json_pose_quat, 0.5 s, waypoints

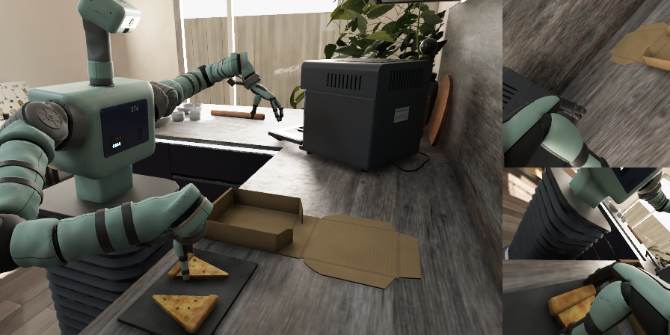R 405 -229 18, 0 1 -100, -53 85 1, 71, tips 13 -2 105, 18 78 106, 3 84 105. L 377 360 213, -1 0 -100, -100 0 1, 81, tips 13 10 103, 18 -89 104, 3 -90 105. Base. Camera 763 -748 456, -35 87 -34, 93 37 -1
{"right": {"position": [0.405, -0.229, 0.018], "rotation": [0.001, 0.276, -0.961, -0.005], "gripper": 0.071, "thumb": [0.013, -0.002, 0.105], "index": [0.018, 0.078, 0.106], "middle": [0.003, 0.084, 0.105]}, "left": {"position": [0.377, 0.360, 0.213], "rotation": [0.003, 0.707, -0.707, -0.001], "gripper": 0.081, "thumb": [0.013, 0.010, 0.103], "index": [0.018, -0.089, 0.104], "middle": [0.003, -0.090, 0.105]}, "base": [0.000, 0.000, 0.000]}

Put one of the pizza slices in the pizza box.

{"right": {"position": [0.405, -0.229, 0.049], "rotation": [0.001, 0.277, -0.961, -0.004], "gripper": 0.054, "thumb": [0.013, 0.006, 0.106], "index": [0.017, 0.076, 0.106], "middle": [0.004, 0.079, 0.105]}, "left": {"position": [0.377, 0.359, 0.213]}}
